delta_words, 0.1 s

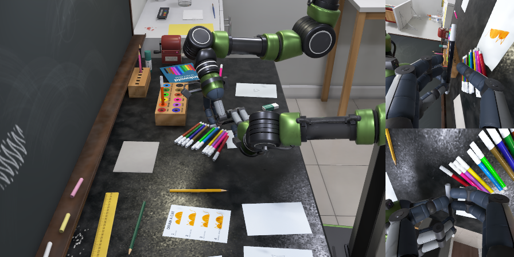R 62 642 1022, 16 97 -17, -27 21 94, 1, tips 0 -9 128, 12 9 130, -12 9 131. L 106 634 1027, -26 15 95, 12 99 -12, 22, tips 0 20 145, 12 -19 146, -12 -19 147. Base. Camera 734, -1 54 84, 100 2 0

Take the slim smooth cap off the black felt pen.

R right 0 close 1t500503499i500497499m500498499 L right 0 close 7t500496500i500503500m500504500 B500500500
